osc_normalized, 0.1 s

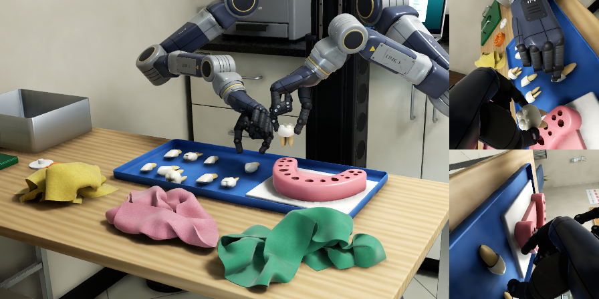R 432 42 60, 62 20 -76, -21 97 9, 24, tips 15 19 124, 15 74 125, 6 43 74, -10 40 66, -21 39 60. L 450 147 134, 26 2 -96, -20 98 -4, 19, tips 15 -22 124, 15 -68 125, 6 -45 62, -10 -42 56, -22 -42 51. Base. Camera 1629 818 560, -77 -55 -33, -57 82 -4

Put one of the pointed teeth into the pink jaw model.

[-0.001, 0.000, -0.049, -0.002, 0.007, 0.007, 0.49, 0.000, 0.000, 0.000, 0.000, 0.000, 0.000, 0.000, 0.000, 0.000, 0.000, 0.000, 0.000, 0.000, 0.000, 0.000, -0.005, -0.006, -0.062, -0.019, 0.010, 0.001, 0.92, 0.000, 0.000, 0.000, 0.000, 0.000, 0.000, 0.000, 0.000, 0.000, 0.000, 0.000, 0.000, 0.000, 0.000, 0.000, 0.000, 0.000, 0.000]
